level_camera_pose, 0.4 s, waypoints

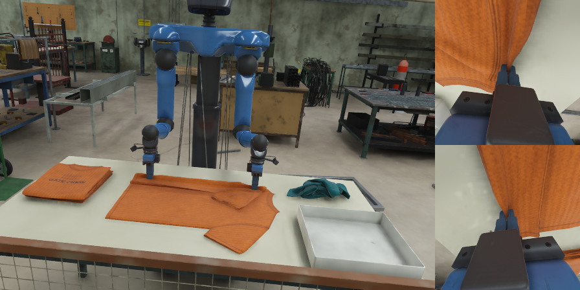R -288 714 1438, 0 100 -6, -7 -6 -100, 6. L 225 714 1388, 0 100 -6, 8 6 100, 6. Base. Camera 736, 2 35 94, 100 -6 0
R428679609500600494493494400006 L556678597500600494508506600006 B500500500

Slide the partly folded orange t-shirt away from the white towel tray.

R423679637500600496493496400005 L551679625500600496507504600004
